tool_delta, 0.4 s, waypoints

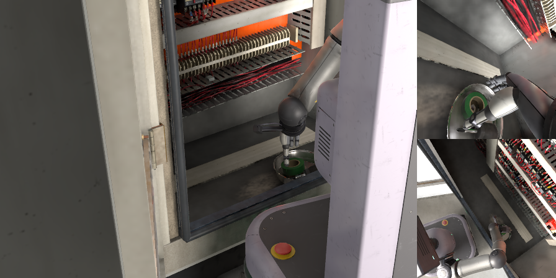R 174 883 1410, 0 100 0, 15 0 99, 81, tips 13 -9 104, 18 88 105, 4 88 105, -11 88 102. Camera 1066, -2 51 86, 100 4 0

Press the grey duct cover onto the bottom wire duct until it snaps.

R633509520499497443500t500499500i500500500m500501500r500502500
